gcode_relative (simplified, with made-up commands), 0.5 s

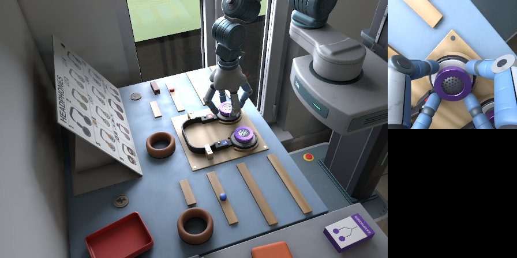R 387 -63 36, 0 0 -100, 3 100 0, 62, tips 0 -40 158, 41 0 157, 0 40 157, -40 0 158. Camera 716 716 768, -19 -69 -70, -95 31 -5

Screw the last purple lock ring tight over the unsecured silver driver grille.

G91 G1 X0.0 Y0.4 Z-0.2 A0.1 B-0.2 C26.9 S50.5
M100 (thumb) 0.0 3.9 -0.9
M100 (index) -5.8 0.0 1.1
M100 (middle) 0.0 -6.2 1.0
M100 (ring) 7.2 0.0 0.1
